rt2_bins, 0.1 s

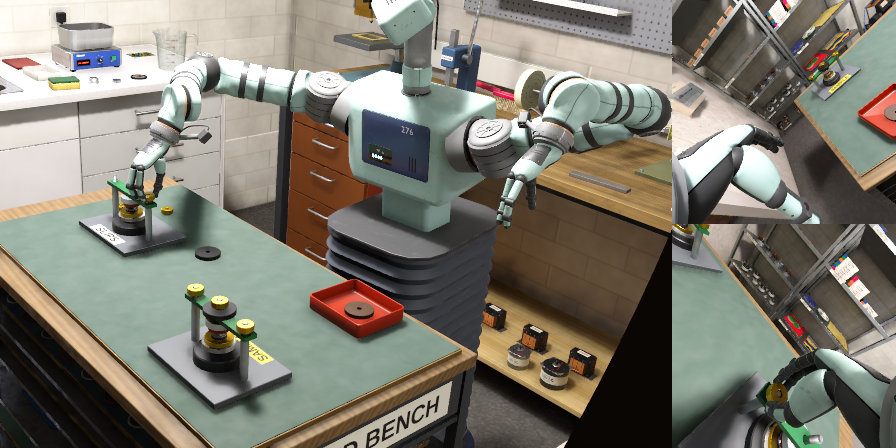R 571 -277 128, -1 0 -100, 100 -2 -1, 20, tips 13 24 104, 21 56 105, 6 57 105. L 397 460 281, 0 0 -100, -100 0 0, 81, tips 13 10 103, 18 -89 104, 3 -90 105. Camera 1547 995 767, -72 -57 -40, -64 76 7

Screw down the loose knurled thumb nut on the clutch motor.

0 128 128 128 128 127 86 240 128 128 128 128 128 128 128 128 128 128 128 128 128 128 128 0 128 128 128 128 128 128 128 128 128
